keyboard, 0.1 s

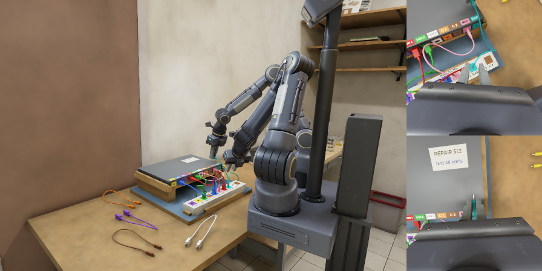R 58 386 1307, -19 96 18, 69 0 72, 9. L 137 392 1127, -17 79 59, 96 -1 28, 21. Base. Camera 543, 0 21 98, 100 -2 0

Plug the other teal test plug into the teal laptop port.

R> d5 r1 s4 x9 L> a2 r7 s1
